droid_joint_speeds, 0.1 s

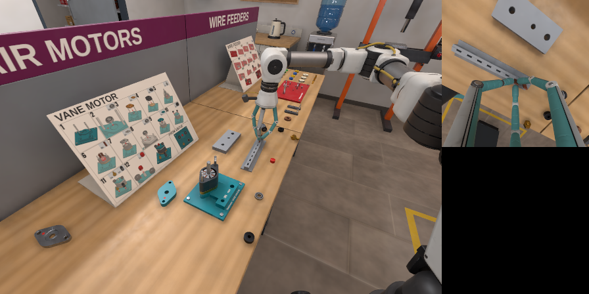R joints 91 105 -89 106 -90 88 -67, 328 -546 899, 0 0 -100, -37 -93 0, 9, tips 0 -11 199, 10 6 199, -9 5 200. Torso joints 311. Base. Camera 463 168 1377, 3 -79 -61, -100 -6 4

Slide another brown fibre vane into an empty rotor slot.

[0.00, 0.00, 0.00, 0.00, 0.00, 0.00, 0.00, 0.99, 0.000, 0.029, 0.000, -0.013, -0.008, 0.000, 0.018, -0.010, 0.000, 0.000, 0.000, 0.000, 0.00]
